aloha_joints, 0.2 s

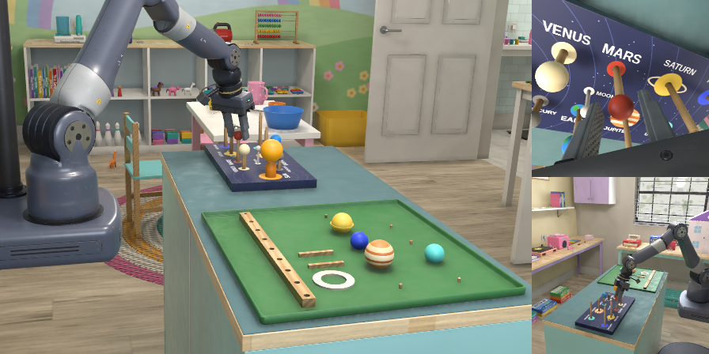R joints -38 42 75 0 47 0, 512 353 104, 23 18 -96, -62 79 0, 39. Torso joints 447. Base. Camera 104 -1400 523, 26 92 -29, 97 -26 3
[-0.662, 0.728, 1.304, 0.003, 0.813, -0.005, 0.36, 0.447, 0.000, 0.000, 0.000]

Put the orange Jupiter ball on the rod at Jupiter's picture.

[-0.662, 0.727, 1.301, 0.003, 0.816, -0.004, 0.37, 0.447, 0.000, 0.000, 0.000]
